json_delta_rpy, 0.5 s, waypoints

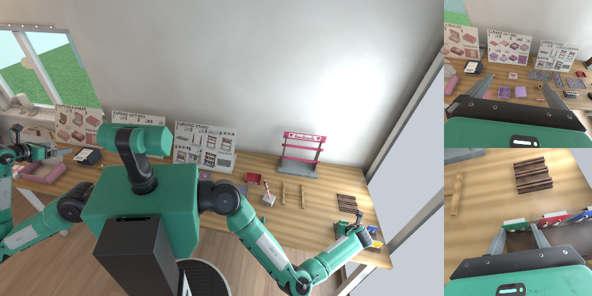R 173 -860 32, 64 -17 -75, -27 -96 -1, 55. L 336 453 488, 80 -29 -53, -34 -94 0, 110. Base. Camera -413 -236 1096, 76 -2 -65, -3 -100 -2

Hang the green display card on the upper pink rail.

{"right": {"position": {"x": 0.2, "y": -0.1, "z": 0.1}, "rotation": {"roll": -0.2, "pitch": 0.3, "yaw": -0.6}, "grip": 0.45}, "left": {"position": {"x": 0.3, "y": 0.0, "z": 0.0}, "rotation": {"roll": -0.1, "pitch": 0.0, "yaw": 0.0}}, "base": {"forward": 0.0, "left": 0.1, "turn_left": 0.0}}
